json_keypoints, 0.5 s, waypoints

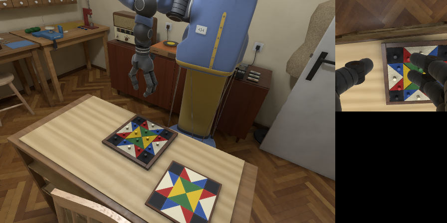R 585 -199 195, 1 0 -100, 26 97 1, 56, tips 0 -40 177, 15 38 178, -15 38 179. Base. Camera 1279 176 663, -76 -25 -60, -38 92 9
{"arm": {"points": [583.7, -199.4, 314.6, 575.1, -235.7, 194.4, 594.8, -162.5, 194.8], "thumb": [0.0, -40.0, 176.9], "index": [15.2, 38.3, 178.1], "middle": [-15.2, 38.3, 178.5]}, "base": [0.0, 0.0, 0.000]}

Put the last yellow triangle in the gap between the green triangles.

{"arm": {"points": [564.8, -216.3, 314.7, 555.1, -252.9, 194.7, 574.7, -180.0, 194.7], "thumb": [0.0, -39.5, 176.8], "index": [15.2, 38.4, 178.0], "middle": [-15.2, 38.4, 178.5]}, "base": [-0.1, 0.0, 0.000]}
